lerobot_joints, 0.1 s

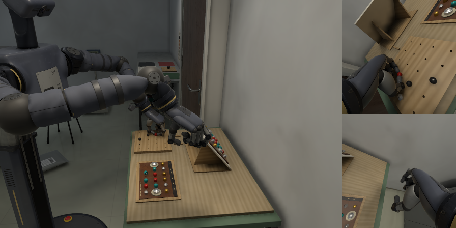R joints 92 37 -83 75 -114 70 -140, 701 -220 253, 0 0 -100, 100 0 0, 28, tips 16 17 107, 16 77 108, 6 43 74, -10 40 66, -21 39 59. L joints 60 67 -89 120 32 -52 64, 476 256 21, 0 0 -100, -99 16 0, 2, tips 18 -33 105, 19 -58 107, 7 -43 72, -10 -40 64, -21 -39 58. Torso joints 737. Base. Camera 782 -857 625, -19 90 -39, 98 21 1
{"right_j1.pos": 92.3, "right_j2.pos": 37.3, "right_j3.pos": -82.5, "right_j4.pos": 75.4, "right_j5.pos": -113.7, "right_j6.pos": 70.2, "right_j7.pos": -139.7, "right_grip.pos": 29, "right_thumb_x.pos": 15.9, "right_thumb_y.pos": 16.9, "right_thumb_z.pos": 106.8, "right_index_x.pos": 16.0, "right_index_y.pos": 76.7, "right_index_z.pos": 107.8, "right_middle_x.pos": 6.4, "right_middle_y.pos": 43.3, "right_middle_z.pos": 74.1, "right_ring_x.pos": -9.9, "right_ring_y.pos": 39.9, "right_ring_z.pos": 65.9, "right_little_x.pos": -21.1, "right_little_y.pos": 38.7, "right_little_z.pos": 59.2, "left_j1.pos": 59.7, "left_j2.pos": 67.2, "left_j3.pos": -88.7, "left_j4.pos": 120.0, "left_j5.pos": 31.7, "left_j6.pos": -51.8, "left_j7.pos": 63.7, "left_grip.pos": 2, "left_thumb_x.pos": 17.7, "left_thumb_y.pos": -33.4, "left_thumb_z.pos": 105.3, "left_index_x.pos": 18.8, "left_index_y.pos": -57.9, "left_index_z.pos": 106.9, "left_middle_x.pos": 6.5, "left_middle_y.pos": -43.5, "left_middle_z.pos": 72.1, "left_ring_x.pos": -9.7, "left_ring_y.pos": -40.4, "left_ring_z.pos": 64.4, "left_little_x.pos": -21.2, "left_little_y.pos": -39.3, "left_little_z.pos": 58.0, "t1.pos": 736.8, "forward.pos": 0.0, "left.pos": 0.0, "turn_left.pos": 0.0}

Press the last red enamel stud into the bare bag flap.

{"right_j1.pos": 92.3, "right_j2.pos": 37.3, "right_j3.pos": -82.5, "right_j4.pos": 75.4, "right_j5.pos": -113.7, "right_j6.pos": 70.2, "right_j7.pos": -139.7, "right_grip.pos": 30, "right_thumb_x.pos": 15.9, "right_thumb_y.pos": 16.6, "right_thumb_z.pos": 106.0, "right_index_x.pos": 16.0, "right_index_y.pos": 77.0, "right_index_z.pos": 107.8, "right_middle_x.pos": 6.4, "right_middle_y.pos": 43.3, "right_middle_z.pos": 74.2, "right_ring_x.pos": -9.9, "right_ring_y.pos": 39.9, "right_ring_z.pos": 66.1, "right_little_x.pos": -20.7, "right_little_y.pos": 39.0, "right_little_z.pos": 58.3, "left_j1.pos": 59.7, "left_j2.pos": 67.2, "left_j3.pos": -88.7, "left_j4.pos": 120.0, "left_j5.pos": 31.7, "left_j6.pos": -51.8, "left_j7.pos": 63.7, "left_grip.pos": 0, "left_thumb_x.pos": 18.8, "left_thumb_y.pos": -42.4, "left_thumb_z.pos": 102.3, "left_index_x.pos": 19.8, "left_index_y.pos": -49.9, "left_index_z.pos": 103.9, "left_middle_x.pos": 6.5, "left_middle_y.pos": -43.5, "left_middle_z.pos": 69.1, "left_ring_x.pos": -9.7, "left_ring_y.pos": -40.4, "left_ring_z.pos": 61.4, "left_little_x.pos": -20.2, "left_little_y.pos": -39.3, "left_little_z.pos": 55.0, "t1.pos": 736.8, "forward.pos": 0.0, "left.pos": 0.0, "turn_left.pos": 0.0}
